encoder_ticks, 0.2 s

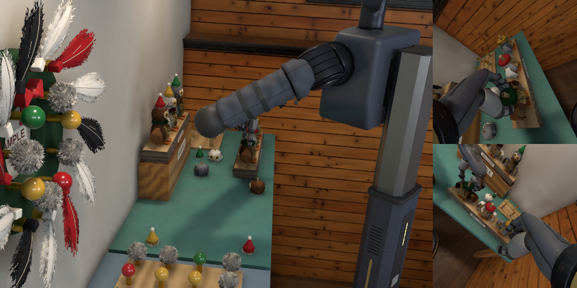R joints 64 74 -76 126 72 -49 10, 440 -219 208, 0 0 -100, 71 71 0, 14, tips 14 26 125, 15 68 125, 6 43 74, -10 41 66, -21 39 59. L joints 50 40 -79 121 33 -63 42, 430 47 113, 0 1 -100, -76 65 0, 41, tips 14 -16 125, 24 -72 126, 6 -72 125, -10 -43 56, -22 -41 51. Torso joints 786. Base. Camera -634 1416 775, 62 -69 -37, -73 -68 5
2781,2885,1178,3487,2863,1496,2162,14,14,26,125,15,68,125,6,43,74,-10,41,66,-21,39,59,2618,2507,1151,3426,2418,1330,2525,41,14,-16,125,24,-72,126,6,-72,125,-10,-43,56,-22,-41,51,786,0,0,2048

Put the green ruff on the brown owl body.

2781,2885,1178,3487,2863,1496,2162,14,15,27,125,15,68,125,6,43,73,-10,41,66,-21,39,59,2620,2507,1153,3429,2421,1328,2525,51,14,-13,124,24,-80,126,6,-78,125,-10,-43,59,-21,-39,54,786,0,0,2048
